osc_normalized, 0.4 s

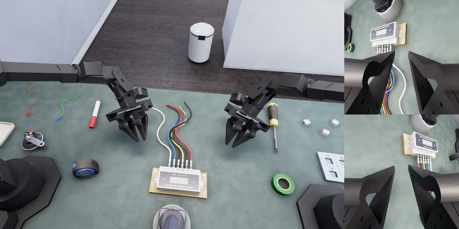R 235 -160 97, -55 42 -72, 0 87 50, 24. L 218 119 106, -55 -42 -72, -1 87 -50, 24. Camera -69 -4 627, 59 6 -80, 10 -99 1

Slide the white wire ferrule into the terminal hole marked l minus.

done
